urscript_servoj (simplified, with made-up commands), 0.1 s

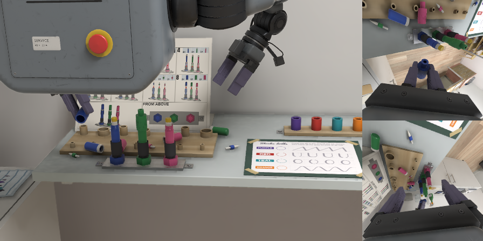R joints 105 48 -122 93 -55 45 22, 466 -214 199, -29 54 -79, -88 -48 0, 94. L joints 99 56 -117 125 -49 16 -32, 329 144 159, -23 -47 -85, -12 -85 51, 27. Torso joints 606. Base. Camera -1018 -364 621, 93 17 -33, 17 -98 -4
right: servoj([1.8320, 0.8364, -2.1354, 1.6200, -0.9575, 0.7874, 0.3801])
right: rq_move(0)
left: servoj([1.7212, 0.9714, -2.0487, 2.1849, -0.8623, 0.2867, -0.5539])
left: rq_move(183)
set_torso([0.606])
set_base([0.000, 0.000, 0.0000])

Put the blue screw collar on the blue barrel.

left: servoj([1.7039, 1.0266, -2.0401, 2.2063, -0.7724, 0.2800, -0.8022])
left: rq_move(204)
set_base([0.000, 0.000, 0.0001])
